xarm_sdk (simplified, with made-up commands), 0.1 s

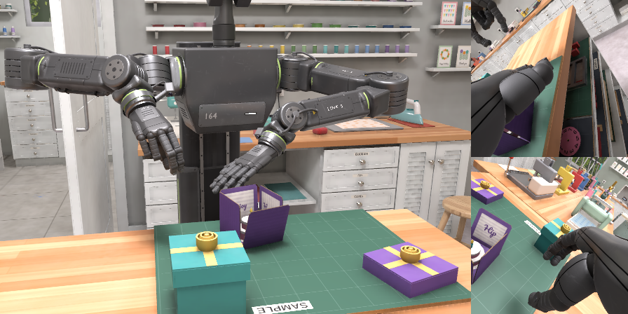R 502 -251 1054, 11 22 -97, 99 10 14, 45, tips 12 10 105, 20 68 106, 6 68 105, -8 33 56, -18 33 50. L 410 -77 946, 4 -17 -98, -37 91 -18, 36, tips 46 -76 57, 22 -121 81, 3 -129 86, -15 -122 82, -32 -103 72. Base. Camera 1265 -398 1271, -91 32 -25, 34 94 0
right.set_servo_cartesian([502.4, -251.2, 1053.5, 171.9, -12.1, 97.3])
right.set_gripper_position(478)
right.move_thumb(12.3, 10.2, 104.6)
right.move_index(20.1, 68.0, 105.5)
right.move_middle(5.8, 68.3, 104.9)
right.move_ring(-7.9, 33.5, 55.6)
right.move_little(-18.2, 32.7, 50.1)
left.set_servo_cartesian([410.0, -76.8, 945.5, -169.7, -1.3, -158.4])
left.set_gripper_position(375)
left.move_thumb(46.4, -76.5, 57.4)
left.move_index(22.4, -120.5, 81.4)
left.move_middle(3.5, -128.8, 85.7)
left.move_ring(-14.6, -121.6, 82.0)
left.move_little(-31.8, -103.2, 71.6)
base.move(0.0, 0.0, 0.0)

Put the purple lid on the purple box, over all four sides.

right.set_servo_cartesian([502.3, -251.8, 1053.4, 171.9, -12.1, 97.2])
right.set_gripper_position(480)
right.move_thumb(12.2, 10.3, 104.6)
right.move_index(20.1, 68.2, 105.5)
right.move_middle(5.8, 68.4, 104.9)
right.move_ring(-8.0, 33.4, 55.6)
right.move_little(-18.1, 32.7, 50.2)
left.set_servo_cartesian([414.0, -75.6, 945.9, -169.7, -1.3, -158.4])
left.set_gripper_position(376)
left.move_thumb(46.7, -76.5, 57.4)
left.move_index(22.4, -120.7, 81.3)
left.move_middle(3.5, -128.8, 85.6)
left.move_ring(-14.7, -120.9, 82.7)
left.move_little(-31.7, -103.2, 72.0)
base.move(0.0, -0.1, 0.0)
